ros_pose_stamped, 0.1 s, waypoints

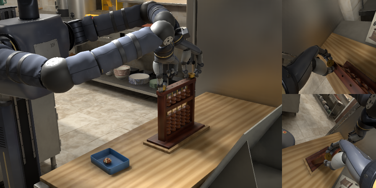R 552 43 231, 0 0 -100, -31 95 0, 24, tips 15 28 124, 24 67 125, 6 67 126, -10 40 66, -21 39 60. L 593 218 231, 0 0 -100, -57 -82 0, 24, tips 15 -26 125, 24 -65 126, 6 -66 126, -10 -40 66, -22 -40 59. Base. Camera 1025 -986 614, -44 83 -34, 89 46 -3
right_pose: {position: {x: 0.5524, y: 0.0431, z: 0.2314}, orientation: {x: 0.156, y: -0.988, z: -0.002, w: 0.001}}
right_gripper: {position: 0.0241}
right_thumb: {thumb_x: 0.0154, thumb_y: 0.0279, thumb_z: 0.1243}
right_index: {index_x: 0.0242, index_y: 0.0665, index_z: 0.1254}
right_middle: {middle_x: 0.0062, middle_y: 0.0675, middle_z: 0.1255}
right_ring: {ring_x: -0.0098, ring_y: 0.0404, ring_z: 0.0661}
right_little: {little_x: -0.0214, little_y: 0.0391, little_z: 0.0597}
left_pose: {position: {x: 0.5930, y: 0.2180, z: 0.2314}, orientation: {x: 0.955, y: -0.298, z: 0.000, w: 0.002}}
left_gripper: {position: 0.0240}
left_thumb: {thumb_x: 0.0149, thumb_y: -0.0264, thumb_z: 0.1251}
left_index: {index_x: 0.0241, index_y: -0.0649, index_z: 0.1258}
left_middle: {middle_x: 0.0063, middle_y: -0.0660, middle_z: 0.1259}
left_ring: {ring_x: -0.0098, ring_y: -0.0403, ring_z: 0.0660}
left_little: {little_x: -0.0216, little_y: -0.0396, little_z: 0.0592}
base: {forward: 0.0000, left: 0.0000, turn_left: 0.000}

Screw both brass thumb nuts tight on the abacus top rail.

right_pose: {position: {x: 0.5517, y: 0.0442, z: 0.2319}, orientation: {x: 0.277, y: -0.961, z: -0.002, w: 0.002}}
right_gripper: {position: 0.0197}
right_thumb: {thumb_x: 0.0154, thumb_y: 0.0293, thumb_z: 0.1239}
right_index: {index_x: 0.0237, index_y: 0.0656, index_z: 0.1249}
right_middle: {middle_x: 0.0062, middle_y: 0.0661, middle_z: 0.1249}
right_ring: {ring_x: -0.0098, ring_y: 0.0404, ring_z: 0.0659}
right_little: {little_x: -0.0208, little_y: 0.0386, little_z: 0.0599}
left_pose: {position: {x: 0.5915, y: 0.2186, z: 0.2321}, orientation: {x: 0.984, y: -0.181, z: -0.003, w: -0.001}}
left_gripper: {position: 0.0080}
left_thumb: {thumb_x: 0.0152, thumb_y: -0.0309, thumb_z: 0.1239}
left_index: {index_x: 0.0236, index_y: -0.0645, index_z: 0.1248}
left_middle: {middle_x: 0.0063, middle_y: -0.0657, middle_z: 0.1244}
left_ring: {ring_x: -0.0098, ring_y: -0.0403, ring_z: 0.0652}
left_little: {little_x: -0.0214, little_y: -0.0396, little_z: 0.0588}
base: {forward: 0.0001, left: 0.0000, turn_left: 0.000}
